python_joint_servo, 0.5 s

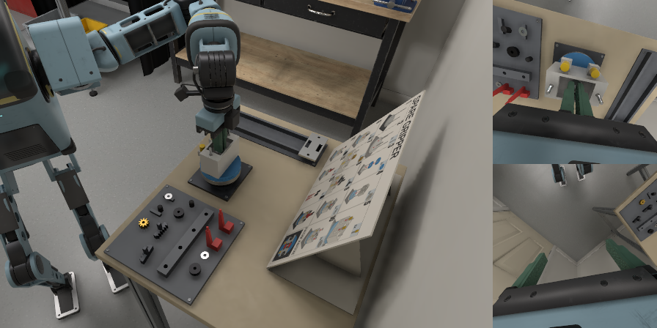R joints 159 18 -86 86 -54 107 -105, 429 -54 1186, 0 0 -100, 0 100 0, 110. L joints 68 105 -30 119 -76 90 -127, 350 497 963, 1 0 -100, -53 85 -1, 5. Torso joints 355. Base. Camera 904 254 1554, -59 34 -74, 47 88 3
right.servo_j([2.770, 0.315, -1.498, 1.497, -0.939, 1.864, -1.838])
right.gripper.move(0.110)
left.servo_j([1.180, 1.837, -0.529, 2.072, -1.323, 1.573, -2.224])
left.gripper.move(0.005)
torso.move(0.355)
base.move(0.000, 0.000, 0.000)

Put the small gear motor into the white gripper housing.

left.servo_j([1.179, 1.838, -0.531, 2.073, -1.325, 1.571, -2.216])
left.gripper.move(0.016)
